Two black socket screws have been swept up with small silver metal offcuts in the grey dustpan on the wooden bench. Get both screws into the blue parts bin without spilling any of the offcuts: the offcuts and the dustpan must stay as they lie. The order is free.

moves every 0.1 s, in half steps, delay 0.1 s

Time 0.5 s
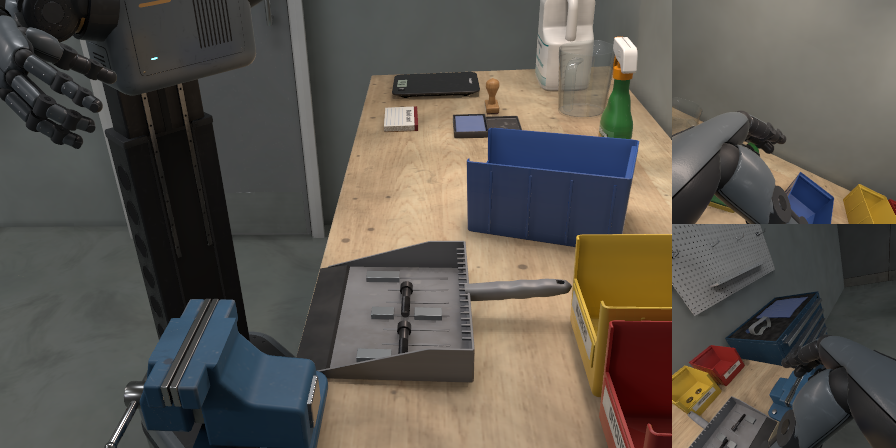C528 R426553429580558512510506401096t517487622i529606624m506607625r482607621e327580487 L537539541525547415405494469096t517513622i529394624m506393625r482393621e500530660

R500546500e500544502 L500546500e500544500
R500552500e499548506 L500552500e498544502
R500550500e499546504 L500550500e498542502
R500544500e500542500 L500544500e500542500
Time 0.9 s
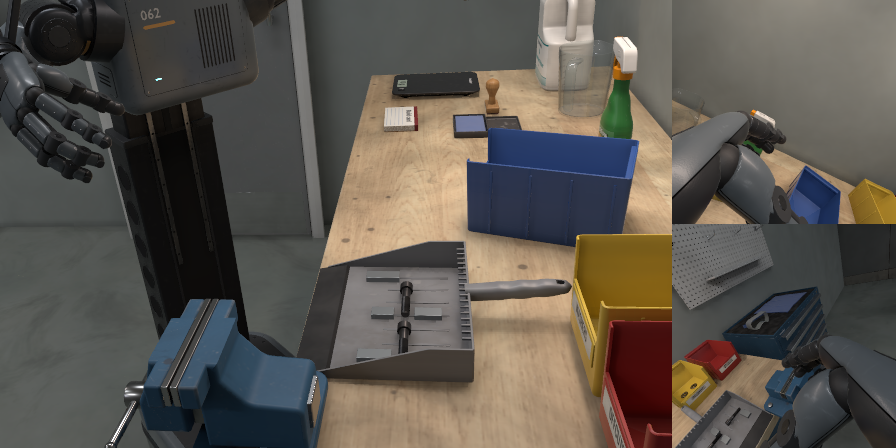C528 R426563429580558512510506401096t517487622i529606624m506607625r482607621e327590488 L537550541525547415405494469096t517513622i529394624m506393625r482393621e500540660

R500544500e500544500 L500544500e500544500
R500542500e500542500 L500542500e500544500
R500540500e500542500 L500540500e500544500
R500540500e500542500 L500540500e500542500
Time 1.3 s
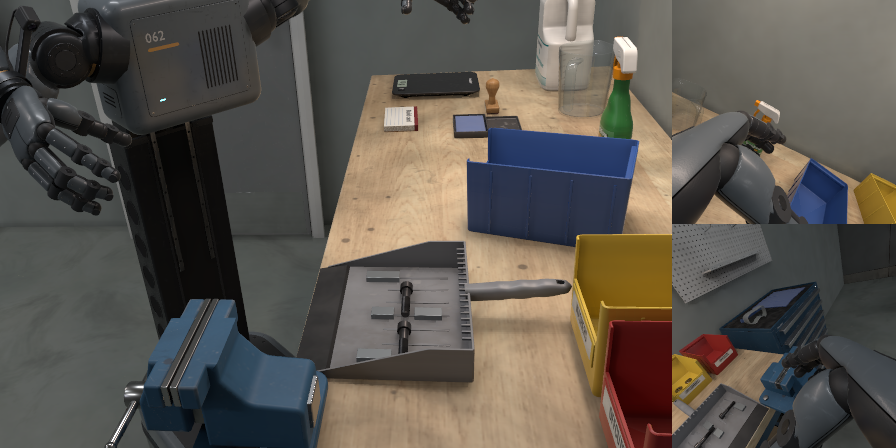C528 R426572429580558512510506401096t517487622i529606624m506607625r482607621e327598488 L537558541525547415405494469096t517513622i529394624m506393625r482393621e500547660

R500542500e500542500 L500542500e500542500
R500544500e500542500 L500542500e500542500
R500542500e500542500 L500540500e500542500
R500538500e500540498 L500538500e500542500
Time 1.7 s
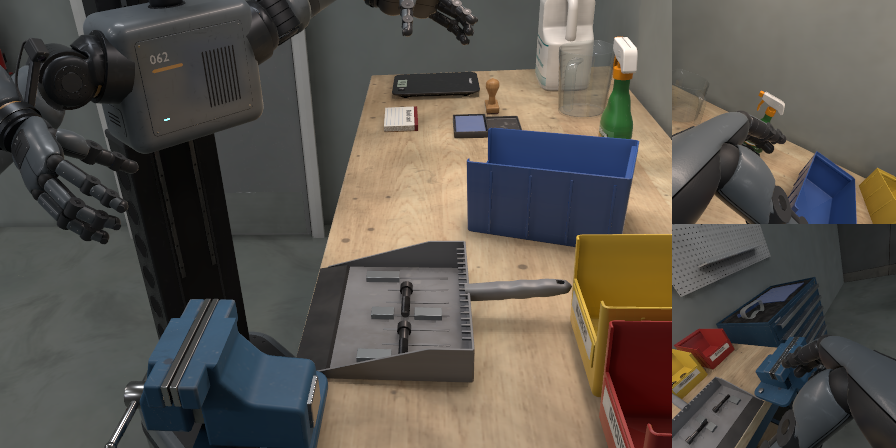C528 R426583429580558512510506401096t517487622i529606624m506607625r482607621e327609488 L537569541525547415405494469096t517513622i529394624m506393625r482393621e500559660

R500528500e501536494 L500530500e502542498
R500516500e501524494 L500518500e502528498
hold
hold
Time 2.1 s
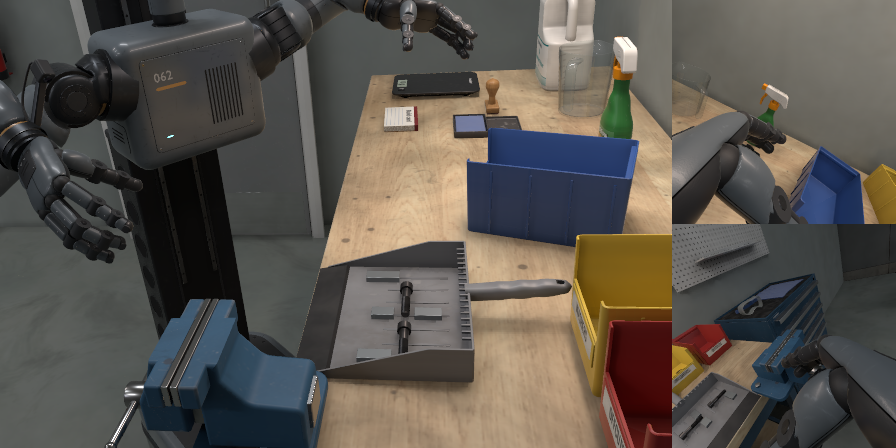C528 R426587429580558512510506401096t517487622i529606624m506607625r482607621e328614487 L537573541525547415405494469096t517513622i529394624m506393625r482393621e501565660

hold
R500502502m500496500
Rm500476498r501485501
Rm500449481r504457493
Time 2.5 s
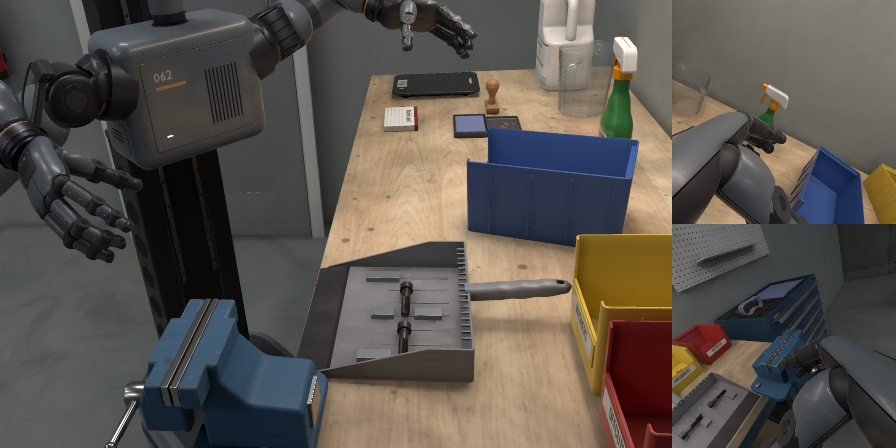C528 R426587429580558512510506401096t517487622i529606624m506600625r482604621e327614487 L537573541525547415405494469096t517513622i529394624m506393625r482393621e500564660

Ri500499500m500444457r505438466
Rm500463456r503450449
Rm500486472r501475457
Rr500495478
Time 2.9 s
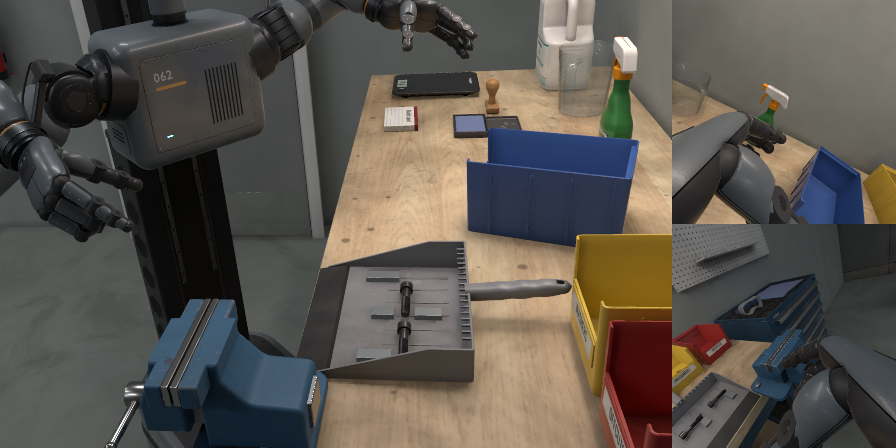C528 R426587429580558512510506401071t517487622i529605624m506545583r487541582e327614487 L537573541525547415405494469096t517513622i529394624m506393625r482393621e500564660

Rm500499495r500499493
Rt500501500i499496501r500501495
R508500500496498501500t500507502i499488502
R518500500491496504500t500512502i498484499
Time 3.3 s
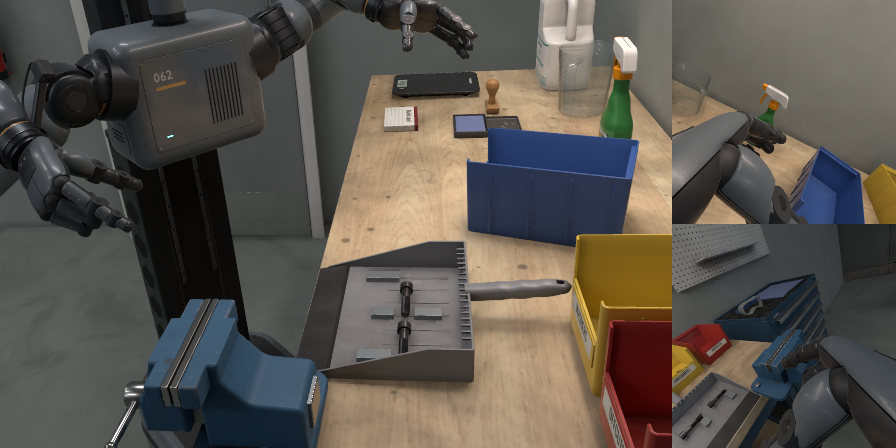C528 R427587429580559511511505401067t517488622i528600625m506544575r487540567e328614487 L537573541525547415405494469096t517513622i529394624m506393625r482393621e500564660

R533502501482492508500t500514501i499486496
R545502500475490513500i499489490
R553500500472488514500t500506500i499489486
R555500500470486514500i499489489
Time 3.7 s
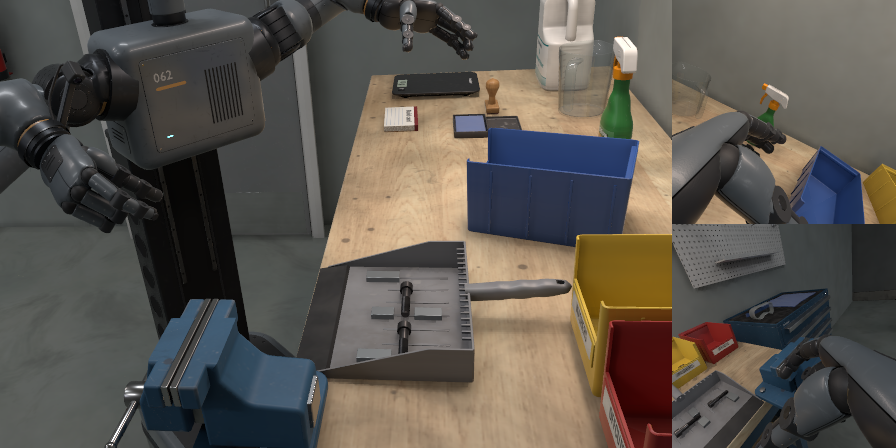C528 R436587429574567506519489402043t517503625i527581616m506544575r487541567e330610482 L537573541525547416405494469096t517513622i529394624m506393625r482393621e500564660

R555502500468486513500t500501496i499490493
R555502502468486513500t500506492i499490498
R555500502470486514500t500512484i499494499
R555500500470488514500t500511486i499495500e529486470
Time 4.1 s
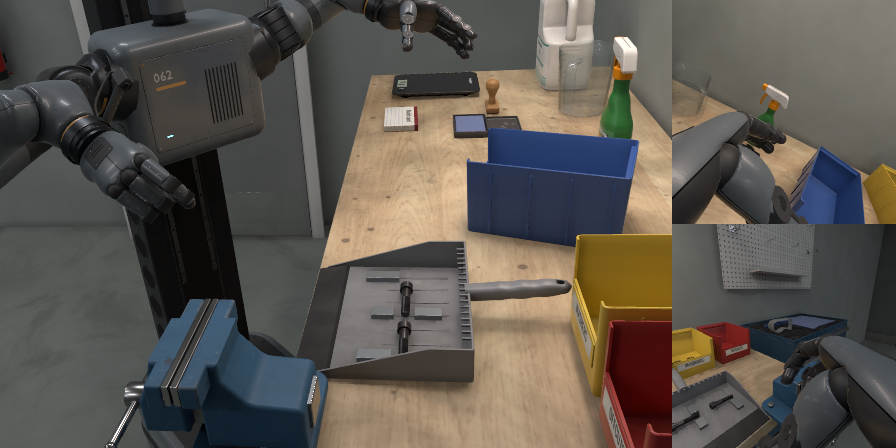C528 R447588429567574498530471409033t517508620i526570609m506544575r487541567e333606477 L537573541525547416405494469096t517513622i529394624m506393625r482393621e500564660

R557502501468488513500t500509491i500497500e533490471
R557502503468486513500t500509497e533490473
R555502502470486514500t500506499
R555502502470486514500
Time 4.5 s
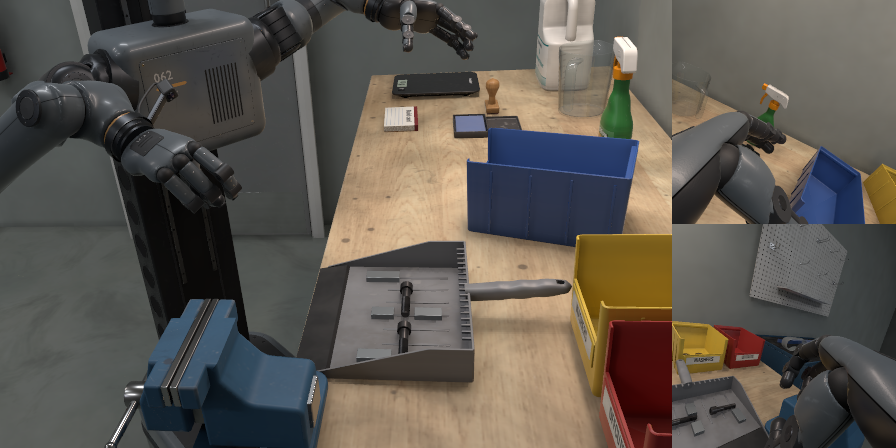C528 R459588429560579486542455422018t517520608i526566609m506544575r487541567e340603470 L537573541525547416405494469096t517513622i529394624m506393625r482393621e501564660

R555502502468486513500t500503500
R557504503468486513500t500503500
R557504503470486514500t500504500
R557504503470486514500t500502499i500496499m500500499
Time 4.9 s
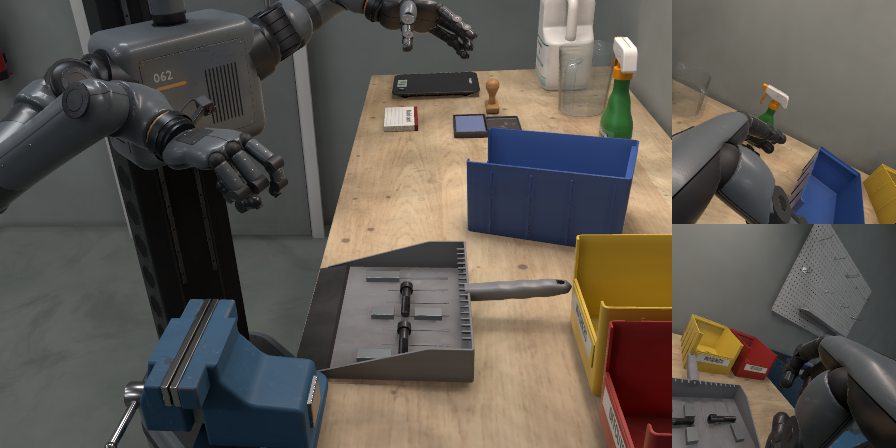C528 R473589429552580472557442442013t517525608i526566609m506544575r487541567e352600463 L537573541525547416405494469096t517513622i529394624m506393625r482393621e501564660

R557508503470486514500t500501500i500499500m500500499
R559510501472486514500t500502499i500497499e551500485
R567518501481488520500t500501500i500502500m500500501e566498482
R574526500492490527500m500500501e577476476
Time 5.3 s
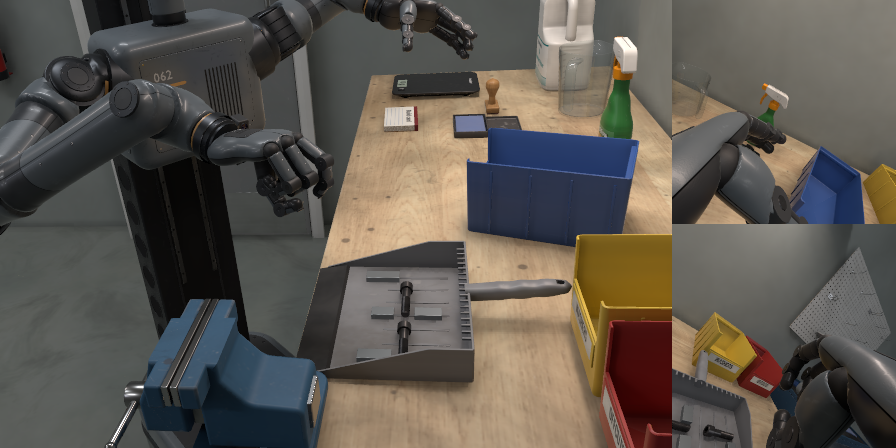C528 R487592429545580461570441460010t517527607i526564608m506544574r487541567e364599459 L537573541525547416405494469096t517513622i529394624m506393625r482393621e501564660

R568532499506492530500i500502501e575458478
R556536496516496530500e577460485
R546538496520498529500e573480494
R540544497522500528500e572488500
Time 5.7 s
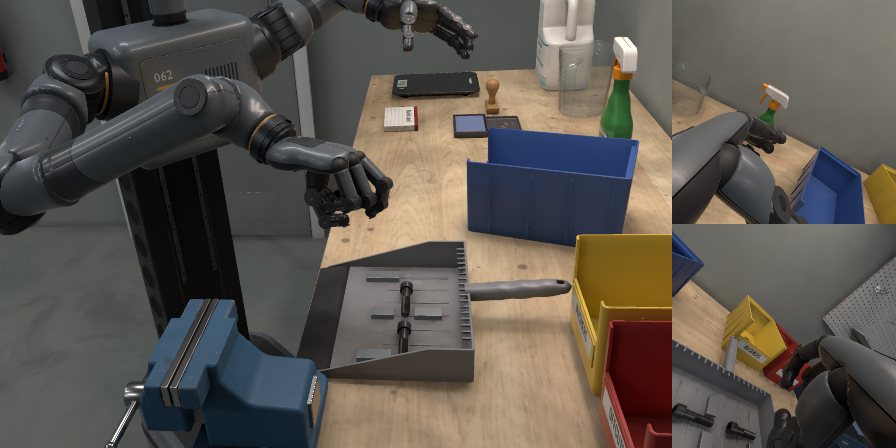C528 R498599429529590468582459460011t517527607i526566609m506544575r487541567e377592456 L537573541525547416405494469096t517513622i529394624m506393625r482393621e501564660

R535546498522500528500e571488504
R533546497520500527500
R527542498519500523500
R521534499514500518500
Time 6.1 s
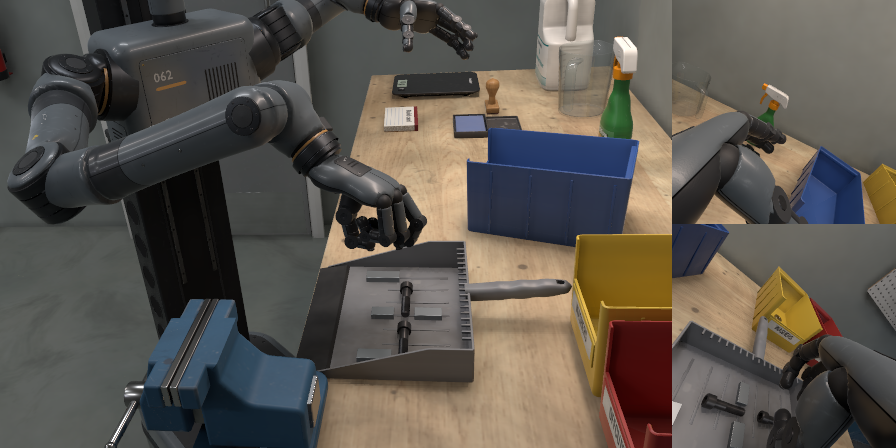C528 R505610429509598484588485455011t517527607i526566609m506544575r487541567e393590457 L537573541525547416405494469096t517513622i529394624m506393625r482393621e501564660

R515524497509500512500
R511516498508502510500
R504508499
hold
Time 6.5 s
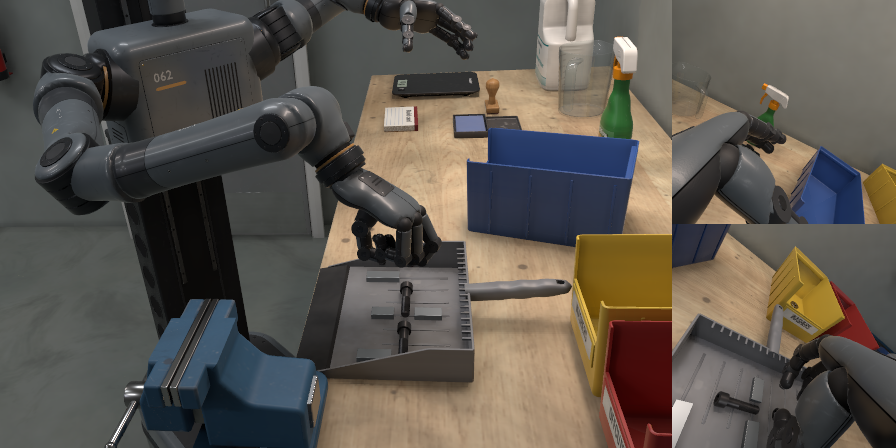C528 R508615429499600492589497454011t517527607i526566609m506544575r487541567e402588460 L537573541525547416405494469096t517513622i529394624m506393625r482393621e500564660

R498500500
hold
R500500500
R505510505
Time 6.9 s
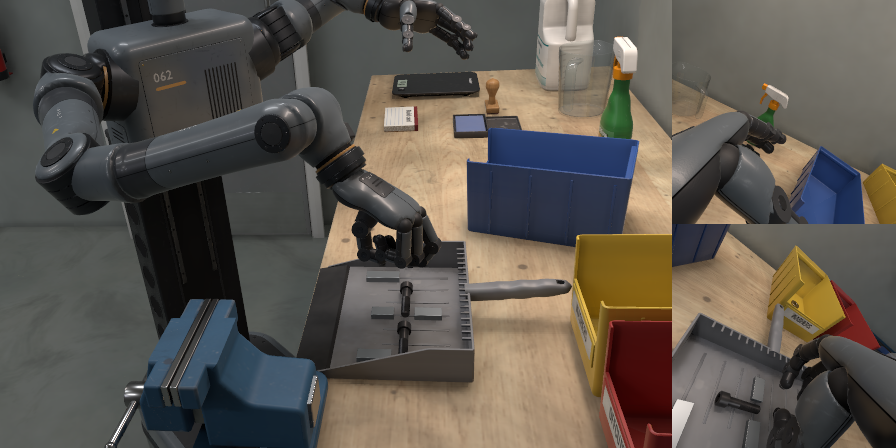C528 R508615429499600491589497454011t517527607i526566609m506544575r487541567e402588460 L537573541525547415405494469096t517513622i529394624m506393625r482393621e500564660

R509524514
R512536521500502500500
R515546524500504500500
R512548521
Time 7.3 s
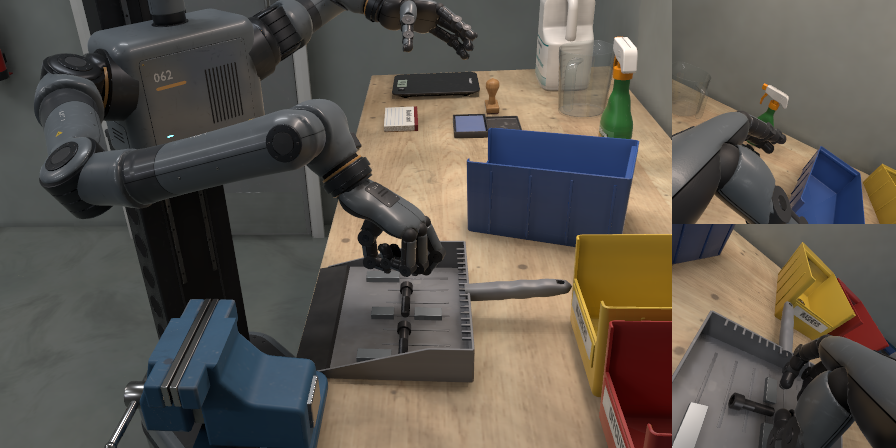C528 R510621433499600491588497453011t517527607i526566609m506544575r487541567e403590460 L537573541525547415405494469096t517513622i529394624m506393625r482393621e500564660

R507544514
R503538505
R500532500
R500522500
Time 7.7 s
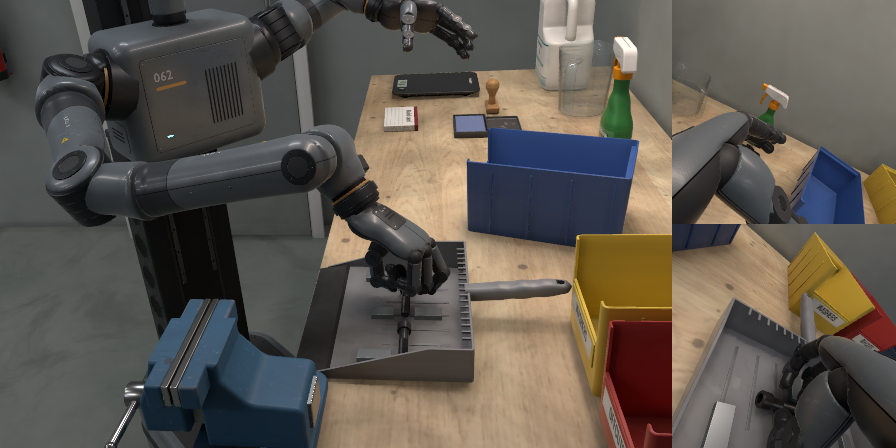C528 R512631435499600491588497452011t517527607i526566609m506544575r487541567e403594461 L537573541525547415405494469096t517513622i529394624m506393625r482393621e500564660

R500512500
R500506500
hold
hold
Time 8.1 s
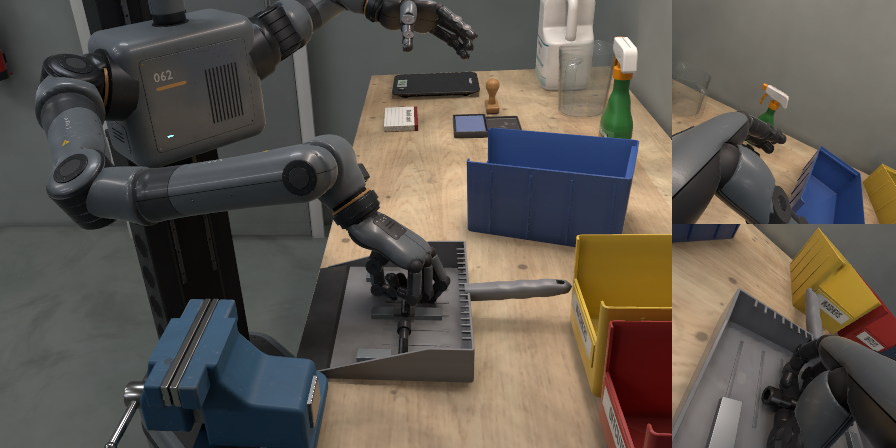C528 R512633435499600491588497452011t517527607i526566609m506544575r487541567e403595462 L537573541525547415405494469096t517513622i529394624m506393625r482393621e500564660

Rt500504500i500495500
hold
Ri500495500
Rt500502501i500495500
Rt500502500i500495500
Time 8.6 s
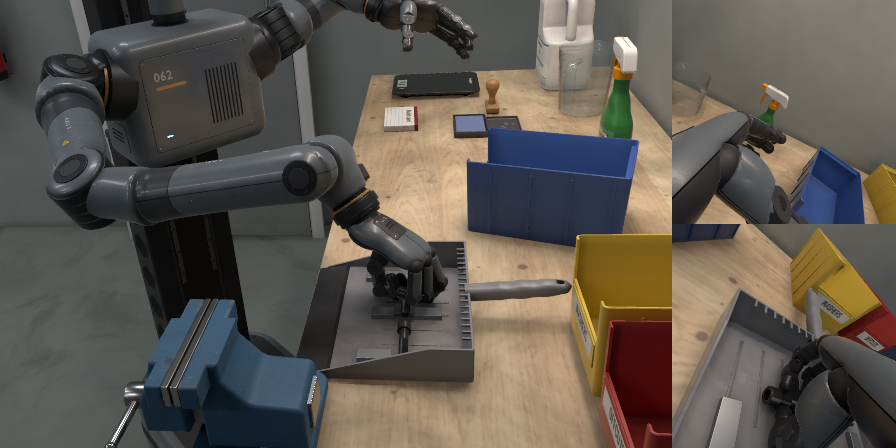C528 R512633435499600491588497452005t517531607i525561609m506544575r487541567e403595462 L537573541525547415405494469096t517513622i529394624m506393625r482393621e500564660

Ri500495500
Rt500503500i500495500
Rt500501500i500499500
Rt500501499i500498498m500500499
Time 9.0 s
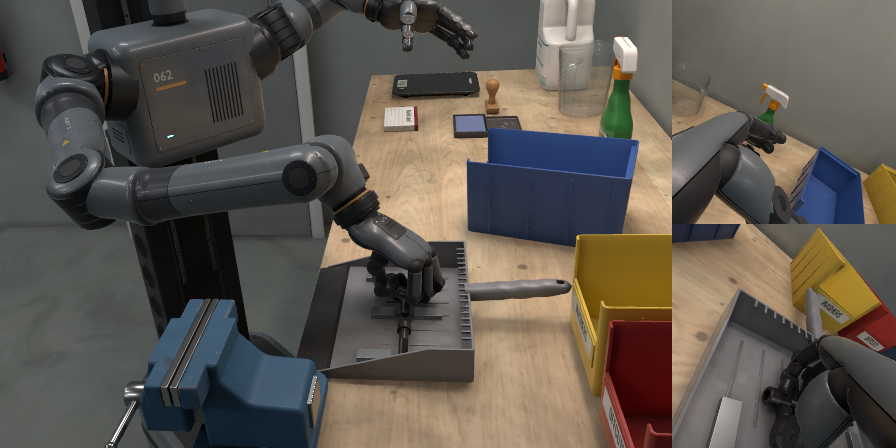C528 R512633435499600491588497452001t517532608i525556610m506544575r487541567e403595462 L537573541525547415405494469096t517513622i529394624m506393625r482393621e500564660

Rt501504498i500496497m500500497r500500497
Rt501505497i500494496
Ri500495497m500500497r500500497
R500496502t501506498i500494498m500500497r500500497
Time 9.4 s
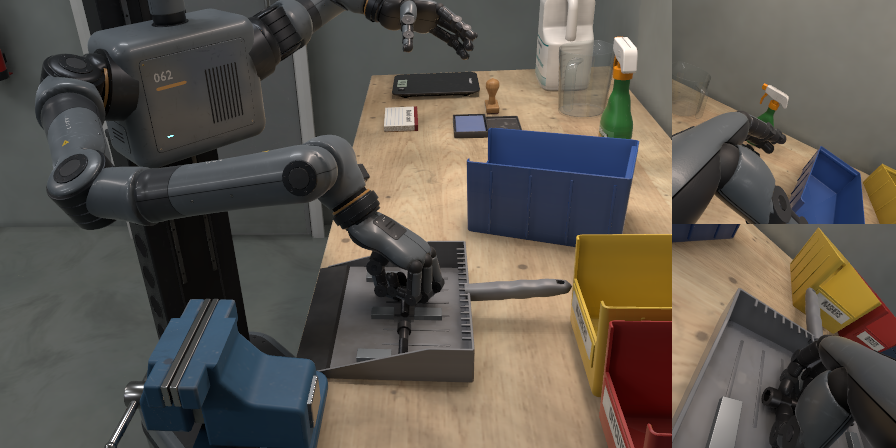C528 R512633435499600491588497452000t517533607i525555608m506544573r487541564e403595462 L537573541525547415405494469096t517513622i529394624m506393625r482393621e500564660

R500488502m500500497r500500497e504502501
R500480500t501506498m500500497r500500497
R498472500t501507498m500500497r500500497
R498458500
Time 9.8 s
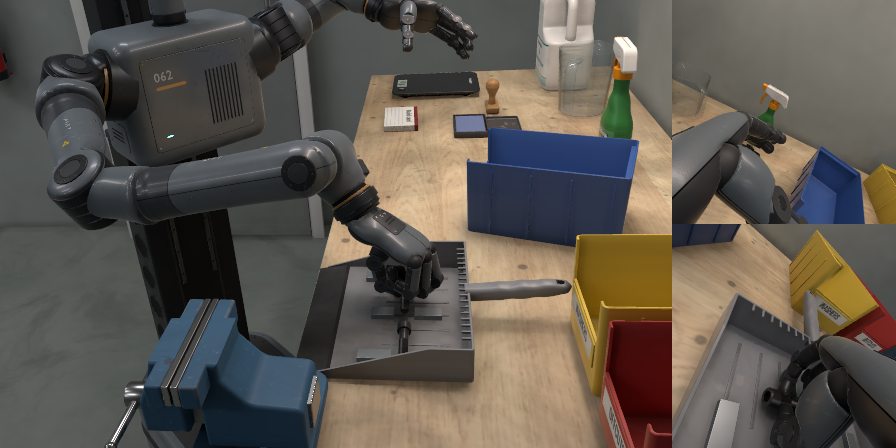C528 R512630435499600491588497452000t517533607i525554609m506544569r487541561e403594461 L537573541525547415405494469096t517513622i529394624m506393625r482393621e500564660

R500448500m500500497r500501497
R500444500
R500448500i500494496m500500497
R500460500r500501499
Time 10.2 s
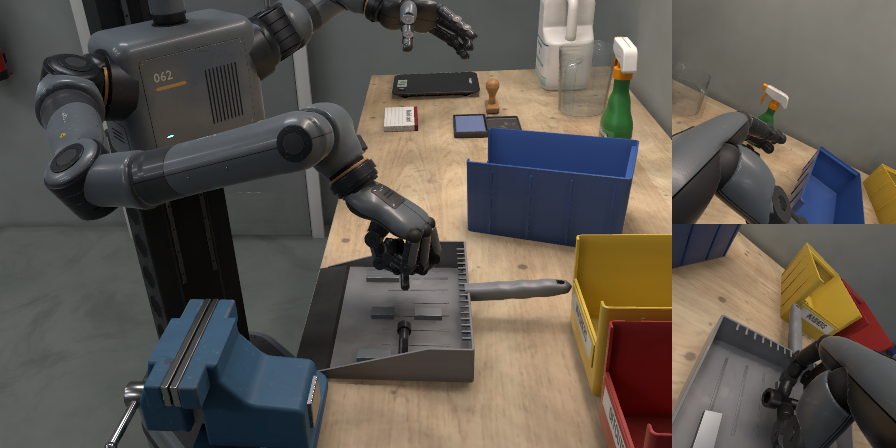C528 R512621435499600491588497452000t517534608i525554609m506544566r487541558e404590461 L537573541525547415405494469096t517513622i529394624m506393625r482393621e500564660

R500480500
hold
hold
R509486512497500495500
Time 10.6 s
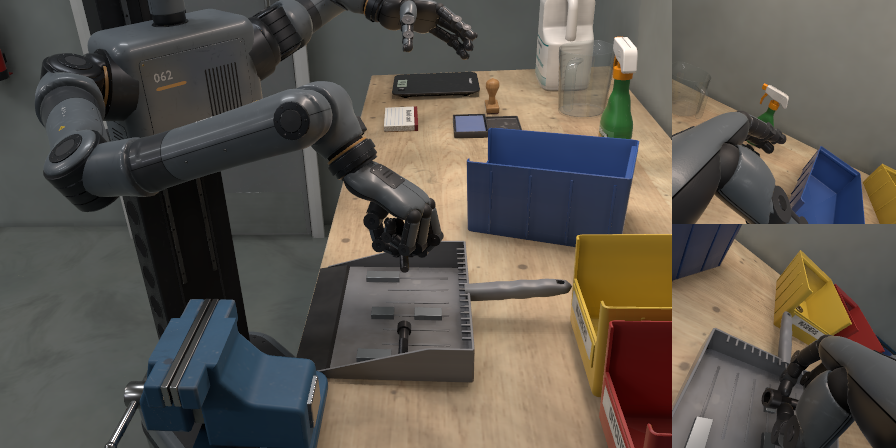C528 R512615435499600491588497452000t517534608i525554609m506544564r486542557e405587460 L537573541525547415405494469096t517513622i529394624m506393625r482393621e500564660

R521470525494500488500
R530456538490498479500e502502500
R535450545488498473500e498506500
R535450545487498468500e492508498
